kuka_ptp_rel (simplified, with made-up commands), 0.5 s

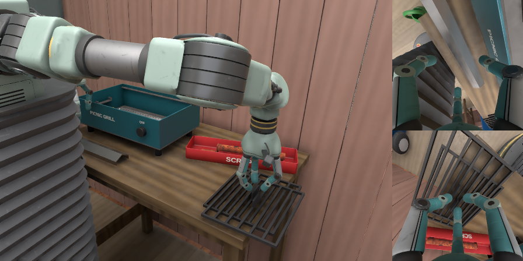R joints 57 92 -76 97 -115 83 74, 325 -592 76, 1 0 -100, 5 100 0, 26, tips 0 -21 147, 18 11 147, -18 10 146. L joints 87 21 -95 132 -129 106 75, 325 50 139, 0 0 -100, 100 -3 0, 91, tips 0 54 147, 46 -27 147, -47 -27 147. Torso joints 326. Base. Camera -323 -770 510, 80 44 -41, 49 -87 2

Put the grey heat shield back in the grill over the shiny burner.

R: PTP_REL {A1 -0.01, A2 0.05, A3 -0.02, A4 0.02, A5 0.05, A6 -0.07, A7 0.00}
R: GRIP(26.0)
L: PTP_REL {A1 -5.76, A2 -0.19, A3 -5.56, A4 -2.73, A5 -6.92, A6 -3.61, A7 -0.02}
L: GRIP(91.7)
